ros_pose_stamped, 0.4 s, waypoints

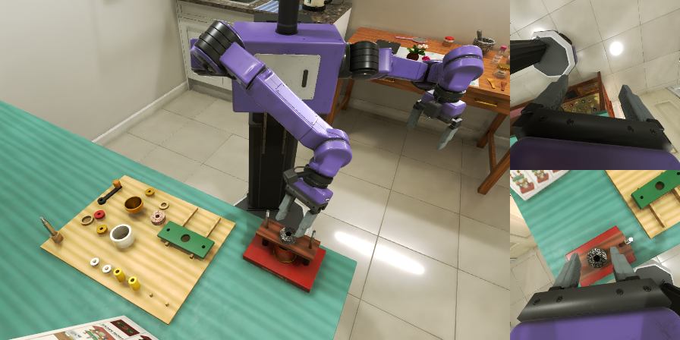R 551 1 964, 33 -37 -87, -75 -66 0, 56. L 291 410 1051, 0 0 -100, 87 50 0, 94. Base. Camera 978 -98 1553, -72 1 -69, 0 100 2
right_pose: {position: {x: 0.5505, y: 0.0008, z: 0.9639}, orientation: {x: 0.880, y: -0.398, z: 0.237, w: 0.105}}
right_gripper: {position: 0.0556}
left_pose: {position: {x: 0.2906, y: 0.4096, z: 1.0506}, orientation: {x: 0.500, y: 0.866, z: -0.001, w: 0.001}}
left_gripper: {position: 0.0940}
base: {forward: 0.0000, left: 0.0000, turn_left: 0.000}

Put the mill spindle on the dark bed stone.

right_pose: {position: {x: 0.5458, y: -0.0684, z: 1.0184}, orientation: {x: 0.866, y: -0.429, z: 0.230, w: 0.115}}
left_pose: {position: {x: 0.2904, y: 0.4095, z: 1.0508}, orientation: {x: 0.500, y: 0.866, z: -0.001, w: 0.001}}
base: {forward: 0.0002, left: 0.0000, turn_left: 0.000}
